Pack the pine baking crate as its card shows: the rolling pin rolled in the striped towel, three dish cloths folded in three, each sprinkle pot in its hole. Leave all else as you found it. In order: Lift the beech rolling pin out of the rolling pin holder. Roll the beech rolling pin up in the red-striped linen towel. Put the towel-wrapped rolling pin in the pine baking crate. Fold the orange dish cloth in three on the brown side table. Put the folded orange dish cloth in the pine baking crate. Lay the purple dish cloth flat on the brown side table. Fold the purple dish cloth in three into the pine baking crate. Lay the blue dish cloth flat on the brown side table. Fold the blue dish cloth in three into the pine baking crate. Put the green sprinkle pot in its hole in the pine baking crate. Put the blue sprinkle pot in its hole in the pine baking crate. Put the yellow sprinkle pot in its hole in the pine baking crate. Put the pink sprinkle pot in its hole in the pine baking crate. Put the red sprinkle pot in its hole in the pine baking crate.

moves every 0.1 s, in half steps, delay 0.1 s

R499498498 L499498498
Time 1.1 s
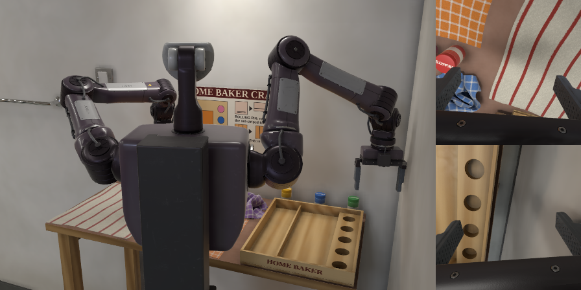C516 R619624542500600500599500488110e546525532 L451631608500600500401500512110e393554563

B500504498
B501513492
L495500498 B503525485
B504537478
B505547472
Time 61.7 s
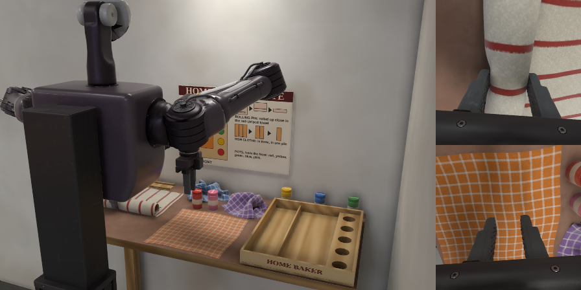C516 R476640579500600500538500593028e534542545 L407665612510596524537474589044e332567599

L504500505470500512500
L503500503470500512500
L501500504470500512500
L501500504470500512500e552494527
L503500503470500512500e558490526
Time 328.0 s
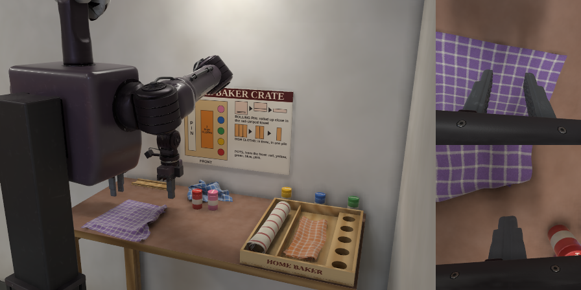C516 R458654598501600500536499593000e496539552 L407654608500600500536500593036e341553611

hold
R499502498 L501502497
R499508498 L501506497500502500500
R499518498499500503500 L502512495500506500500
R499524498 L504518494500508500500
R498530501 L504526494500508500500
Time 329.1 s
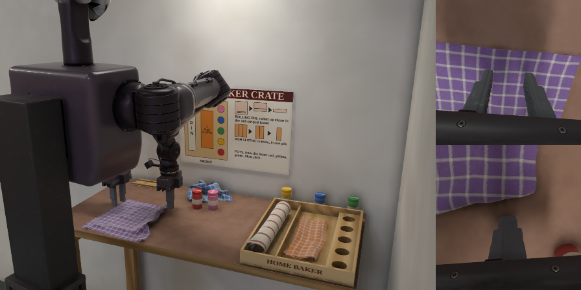C516 R456665599500600500536500593000e494550553 L408665607500600500545500589036e344558612

R494512500 L500518496
R497506499 L501510497
R499500498 L501504497
hold
hold
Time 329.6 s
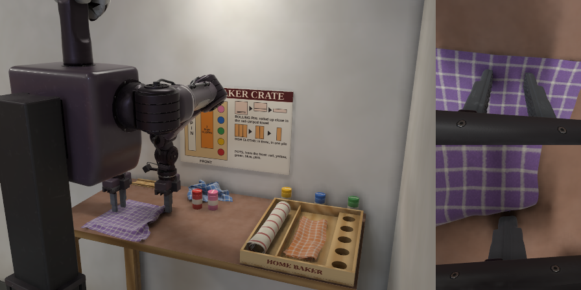C516 R455669600500600500536500593000e492552554 L408669607500600500545500589036e345560612

hold
R497500499
R496500500
R491500499
R487500501e491516504
R486500503e492520501
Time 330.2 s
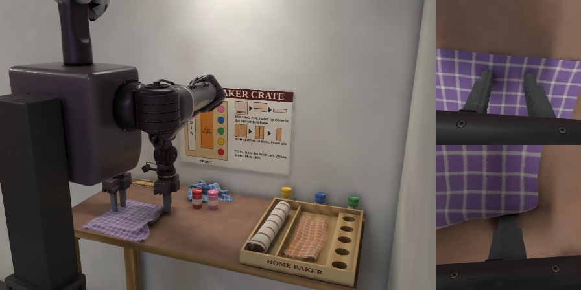C516 R453669601500600500536500593000e491553555 L408669607500600500545500589036e345560612

R488500503e492518501
R492500501e492510501 L501500497
R496500500 Le508496503
R497498499
hold
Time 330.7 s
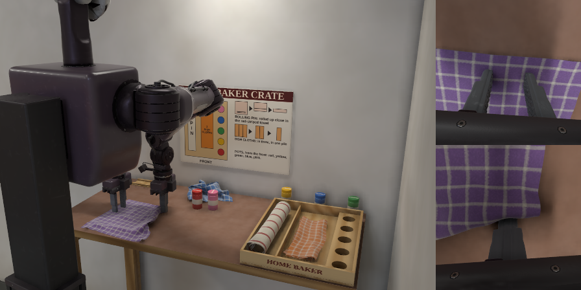C516 R451669602500600500536500593000e490556555 L408670607500600500545500589036e346560612

hold
hold
R501500497 L499500498
L499502498
R501502497 L501502497
R499502498 L501502497
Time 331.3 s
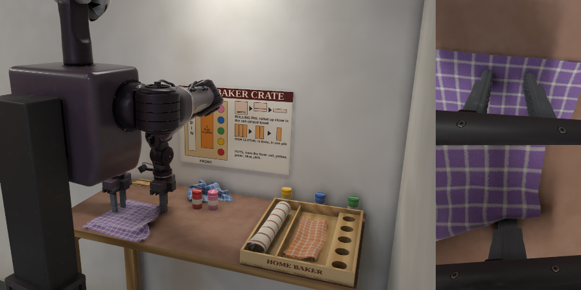C516 R450669602500600500536500593000e489556555 L408670607500600500545500589036e346560613

R499502498
R501502497
L501504497
hold
L501502497
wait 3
R505502496500498500500
R509502494500496500500
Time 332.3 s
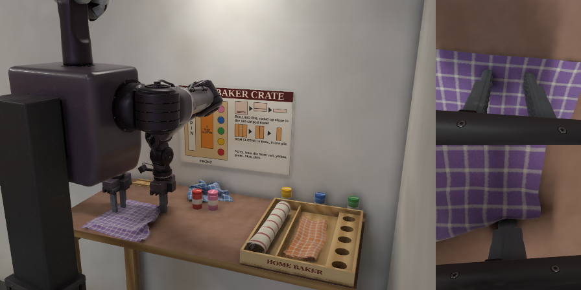C516 R450670602500600500536500593000e489557555 L408670607500600500545500589036e346560613

R515502494500494500500
R519502493500494500500
R521502494500494500500
R521502494500494500500
R519502494499494498500
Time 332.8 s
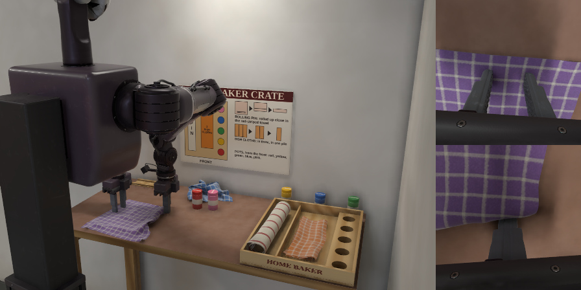C516 R454670601499600500531500595000e492556554 L408670607500600500545500589036e346560613

R519502494499494498500
R519504494500494500500
R519504494500494500500 L501500497
R519502494499494498500
R520502496499494498500 L501502497
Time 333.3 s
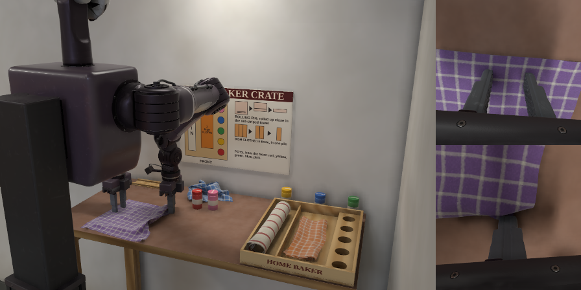C516 R458670601499600500525500597000e494555553 L408670607500600500545500589036e346560613

R520502496500494500500
R521502498500492500500
R521502498500492500500
R521504498502494499500
R519504499501494497500
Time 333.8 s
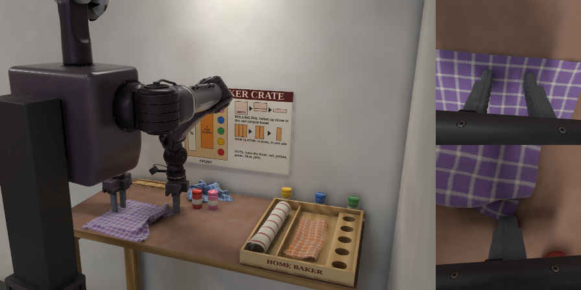C516 R462670601499600500519500598000e496554552 L408670607500600500545500589036e346560613

R522502500499494498500
R522504500500494500500
R517504500500494500500
R513504499
R510504498499498498500
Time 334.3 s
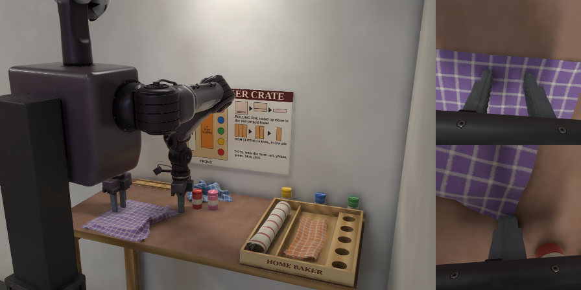C516 R466670601499600500513500599000e498553552 L408670607500600500545500589036e346560613

hold
hold
hold
R503500497500500500536
R503496497e505508496
R502488495e507504497
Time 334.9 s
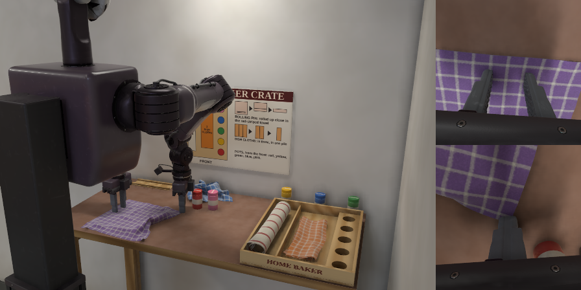C516 R467670602499600500512500599000e498553552 L408670607500600500545500589036e346560613

R502482495e507500497
R499476496
R497476493
R497478493502504499500 L499502498
R496480491502510499500 L497502499
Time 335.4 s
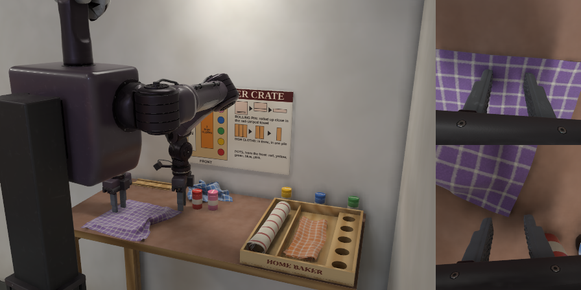C516 R467664601499600500513500599036e501551550 L408670607500600500545500589036e346560613

R490480487500510500500 L494502500
R487480484500508500500 L490502502
R484482483499510498500 L488502503
R481484480499510498500 L486502503
R479486480500510500500 L486502503
